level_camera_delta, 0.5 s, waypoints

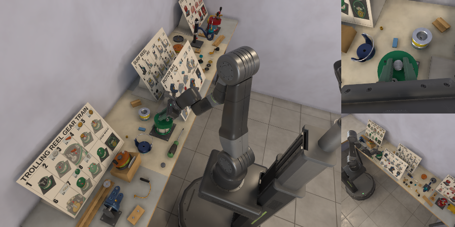R -48 903 724, -66 75 4, 6 0 100, 21. Base. Camera 1822, 0 77 64, 100 0 0

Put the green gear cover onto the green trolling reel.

R504489500499500499515 B500500500
